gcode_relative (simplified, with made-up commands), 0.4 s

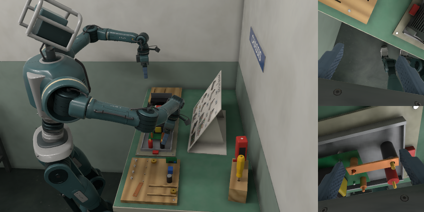R 481 -118 43, -28 12 -95, -44 -90 2, 88. L 524 298 214, 0 0 -100, -24 -97 0, 84. Base. Camera 44 -1335 995, 28 81 -51, 94 -35 -4

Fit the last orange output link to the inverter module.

T1 G91 G1 X-0.9 Y0.2 Z13.3
